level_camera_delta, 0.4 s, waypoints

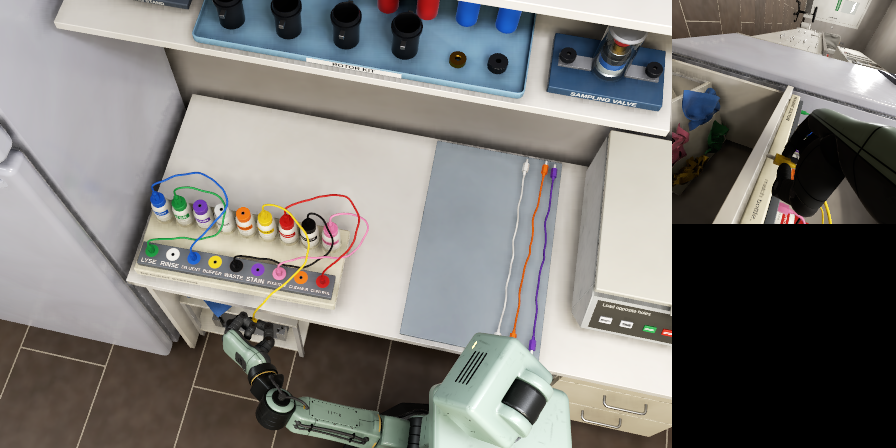R -220 1737 538, 25 39 89, -96 -5 29, 0, tips 22 42 127, 25 67 130, 8 54 75, -14 51 67. Base. Camera 2530, -2 91 41, 100 2 0

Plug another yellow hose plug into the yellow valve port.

R437424540510505500500t504523488i505476483m500500500r500501500 B500500500
